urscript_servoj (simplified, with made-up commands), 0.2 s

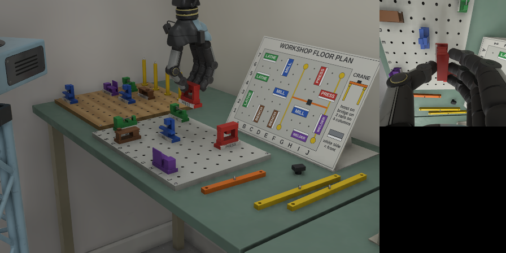R joints 38 32 -3 121 6 23 -8, 492 -362 164, 5 -3 -100, 79 -61 6, 17, tips 0 -22 176, 30 19 178, 0 19 178, -30 20 178. Torso joints 609. Camera -813 -743 539, 90 26 -35, 28 -96 0
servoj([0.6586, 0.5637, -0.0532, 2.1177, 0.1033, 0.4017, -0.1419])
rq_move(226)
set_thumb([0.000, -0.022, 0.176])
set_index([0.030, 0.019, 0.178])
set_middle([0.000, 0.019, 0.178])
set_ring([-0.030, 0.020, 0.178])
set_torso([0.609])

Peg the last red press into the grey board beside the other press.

servoj([0.7806, 0.5690, -0.0423, 2.1144, 0.0914, 0.4010, -0.2435])
rq_move(250)
set_thumb([0.000, -0.013, 0.173])
set_index([0.030, 0.015, 0.177])
set_middle([0.000, 0.013, 0.176])
set_ring([-0.030, 0.015, 0.176])
